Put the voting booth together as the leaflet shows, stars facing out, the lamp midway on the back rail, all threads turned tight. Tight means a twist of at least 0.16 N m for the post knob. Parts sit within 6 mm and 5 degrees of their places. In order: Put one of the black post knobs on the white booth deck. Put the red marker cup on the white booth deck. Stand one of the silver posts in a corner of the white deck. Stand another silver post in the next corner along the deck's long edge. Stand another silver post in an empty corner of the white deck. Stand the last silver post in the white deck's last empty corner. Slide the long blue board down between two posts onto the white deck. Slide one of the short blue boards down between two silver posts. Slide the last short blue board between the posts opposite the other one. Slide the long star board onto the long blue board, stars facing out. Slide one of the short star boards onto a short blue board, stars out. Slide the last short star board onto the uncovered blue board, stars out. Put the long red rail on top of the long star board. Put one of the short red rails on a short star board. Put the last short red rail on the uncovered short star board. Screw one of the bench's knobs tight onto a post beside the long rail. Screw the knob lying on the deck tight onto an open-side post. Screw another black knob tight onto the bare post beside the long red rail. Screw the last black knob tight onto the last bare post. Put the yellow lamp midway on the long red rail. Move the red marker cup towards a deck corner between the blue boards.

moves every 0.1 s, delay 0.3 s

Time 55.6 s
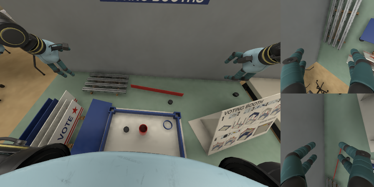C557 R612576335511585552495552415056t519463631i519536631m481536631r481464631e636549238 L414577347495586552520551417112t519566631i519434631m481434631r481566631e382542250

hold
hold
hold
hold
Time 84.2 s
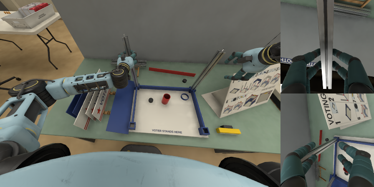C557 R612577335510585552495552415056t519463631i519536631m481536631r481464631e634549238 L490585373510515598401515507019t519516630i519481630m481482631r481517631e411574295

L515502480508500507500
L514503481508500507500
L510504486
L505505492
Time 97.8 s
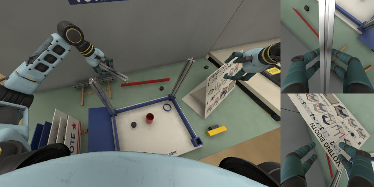C557 R612577335510585552495552415056t519463631i519536631m481536631r481464631e634549238 L461592351531593519443534425019t519514629i519479631m481478630r481513631e398569286

hold
hold
hold
L499499499
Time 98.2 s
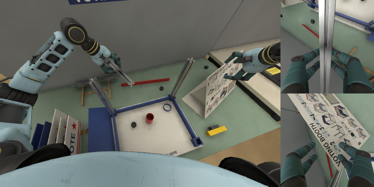C557 R612577335510585552495552415056t519463631i519536631m481536631r481464631e634549238 L471587350538590524432544441019t519514629i519479631m481478630r481513631e400569288

Lt500476487m500539477
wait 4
B497499498
L499499498 B489496491
B477492482
L500497495 B465489473
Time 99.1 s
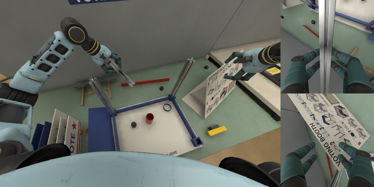C557 R612577335510585552495552415056t519463631i519536631m481536631r481464631e634549238 L472587350538589524432545442019t519514629i519479631m481478630r481513631e400569288

B454486465
B445484458
B439482453
B437481451
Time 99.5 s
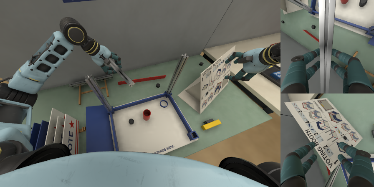C557 R612577334511585551495552415056t519463631i519536631m481536631r481464631e634549236 L472587349539589524432545442019t519514629i519479631m481478630r481513631e400569286

B437481451
B439482453
B443483456
B451485462
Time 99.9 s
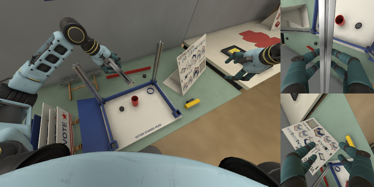C557 R612577335510585552495553415056t519463631i519536631m481536631r481464631e634549238 L471587349538589524432545442019t519514629i519479631m481478630r481513631e400569287

B461488469
B472491478
L498501502 B485495488
hold
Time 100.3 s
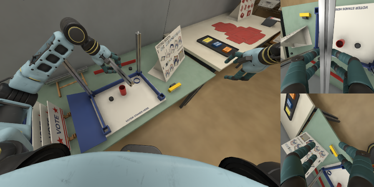C556 R612577336510585552495553415056t519463631i519536631m481536631r481464631e634549235 L471587350538589524432545442019t519514629i519479631m481478630r481513631e401570287

hold
hold
hold
hold
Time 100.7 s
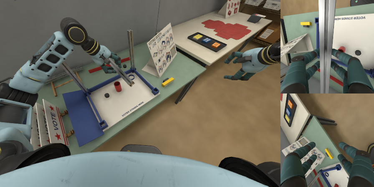C556 R611577336510585552495553415056t519463631i519536631m481536631r481464631e633549239 L471587350538589524432545442019t519514629i519479631m481478630r481513631e400570289

hold
hold
hold
hold
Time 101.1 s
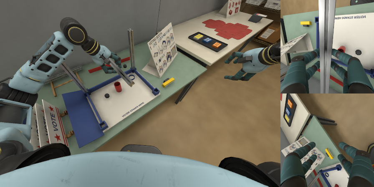C557 R612577335510585552495552415056t519463631i519536631m481536631r481464631e634549238 L472587350538589524432545442019t519514629i519479631m481478630r481513631e400569288

hold
hold
L510494497505505499500
L522490496509512498500
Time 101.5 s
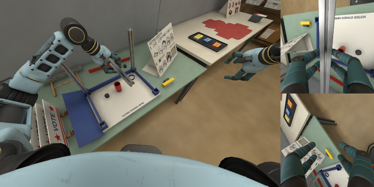C557 R612577335510585552495552415056t519463631i519536631m481536631r481464631e634549238 L472587350538589524432545442019t519514629i519479631m481478630r481513631e400569287

L537485495516519497500
L548482494522524497500
L554481494526527497500
L557481494529528497500
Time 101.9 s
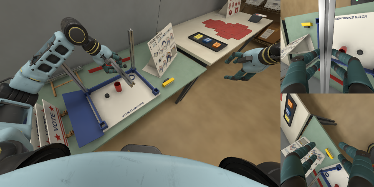C557 R612577335510585552495552415056t519463631i519536631m481536631r481464631e634549238 L474586349540588525430547447019t519514629i519479631m481478630r481513631e401570288

L556484495530527497500
L555486496532526498500
L553490497533524499500
L552492497534523500500
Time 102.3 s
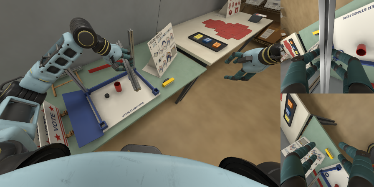C557 R612577335510585552495552415056t519463631i519536631m481536631r481464631e634549238 L490581348550579534421558481019t519514629i519479631m481478630r481513631e405572292

L550495497535521501500
L549498498536520501500
L546502499537518502500t500477488m500540476
L544505499538517502500
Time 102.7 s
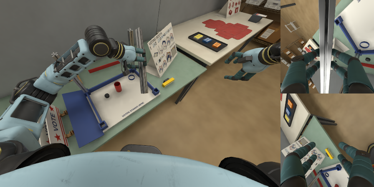C557 R612577335510585552495552415056t519463631i519536631m481536631r481464631e634549238 L508577348562565544422558524019t519514629i519479631m481478630r481513631e412575295

L541509499538515503500
L539514499539513504500
L535521500539511504500
L531529500539510505500
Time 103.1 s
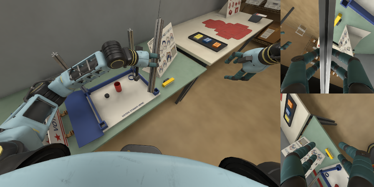C557 R612577335510585552495552415056t519463631i519536631m481536631r481464631e634549238 L524577349571547553430539560019t519514630i519479631m481478630r481513631e417579297

L524539498533508505500
L516546497526505505500
L509547496516503504500
L505541496509501504500
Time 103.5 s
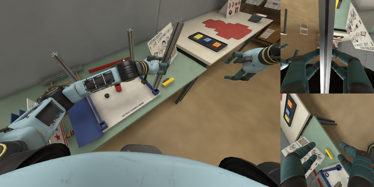C557 R612577335510585552495552415056t519463631i519536631m481536631r481464631e634549238 L536582350576527559438505578019t519514630i519479631m481478630r481513631e423586296

L502528497
L501515498501500501500
hold
hold
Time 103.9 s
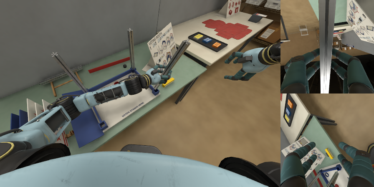C557 R612577335510585552495552415056t519463631i519536631m481536631r481464631e634549238 L541594350578517560442485580019t519514630i519479631m481478630r481513631e426595290

hold
hold
L499501501499500500500
L500504503498500499500
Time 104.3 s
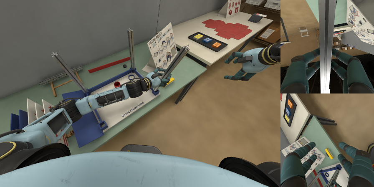C557 R612577335510585552495552415056t519463631i519536631m481536631r481464631e634549238 L542600349578517560442482580019t519514630i519479631m481478630r481513631e427597289

L501507503498500500500
L502508502
L504506499500500501500
L505503498
L507501497
